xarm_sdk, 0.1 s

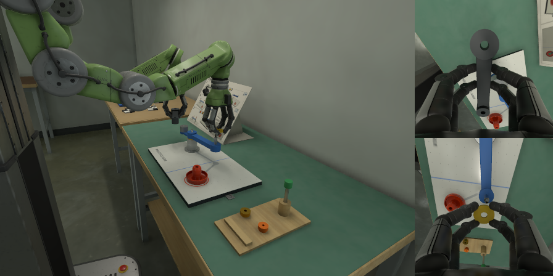R 551 -54 166, -1 -1 -100, 95 32 -1, 17, tips 19 -16 146, 18 17 146, -18 17 146, -18 -16 146. L 451 230 149, 0 0 -100, 98 -20 0, 19, tips 18 17 146, 18 -18 146, -18 -18 146, -18 18 146. Base. Camera 254 -807 461, 30 88 -38, 95 -32 2
right.set_servo_cartesian([550.7, -53.9, 165.7, -179.5, 0.5, 108.9])
right.set_gripper_position(117)
right.move_thumb(18.8, -16.2, 145.7)
right.move_index(18.4, 17.2, 145.7)
right.move_middle(-18.4, 16.8, 145.7)
right.move_ring(-18.4, -16.3, 145.7)
left.set_servo_cartesian([450.8, 229.9, 148.8, 180.0, 0.2, 78.2])
left.set_gripper_position(130)
left.move_thumb(18.4, 17.4, 145.7)
left.move_index(18.4, -18.0, 145.9)
left.move_middle(-18.4, -17.8, 145.8)
left.move_ring(-18.4, 17.6, 145.7)
base.move(0.0, 0.0, 0.0)

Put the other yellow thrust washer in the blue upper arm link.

right.set_servo_cartesian([555.2, -35.3, 160.9, -179.9, 0.3, 109.8])
right.set_gripper_position(17)
right.move_thumb(18.7, -8.8, 143.1)
right.move_index(18.4, 6.4, 141.9)
right.move_middle(-18.4, 5.7, 141.3)
right.move_ring(-18.4, -5.2, 141.2)
left.set_servo_cartesian([450.7, 229.9, 148.9, 180.1, 0.2, 78.2])
left.set_gripper_position(29)
left.move_thumb(18.4, -8.4, 132.4)
left.move_index(18.4, 17.6, 125.3)
left.move_middle(-18.4, 17.7, 125.4)
left.move_ring(-18.4, -18.3, 125.3)
base.move(-0.1, 0.1, 0.0)
